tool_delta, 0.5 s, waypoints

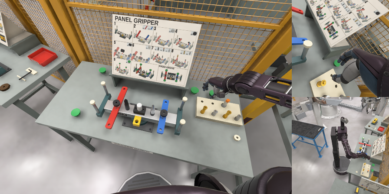R 295 510 381, -1 100 1, -29 -1 96, 37, tips 12 15 104, 20 64 105, 5 64 105, -8 34 56, -18 33 50. Base. Head -8 55. Camera 691, 0 82 57, 100 0 0

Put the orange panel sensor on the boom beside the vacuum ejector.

R377486526502500509501t500500500l500500499 B500500500 E501500
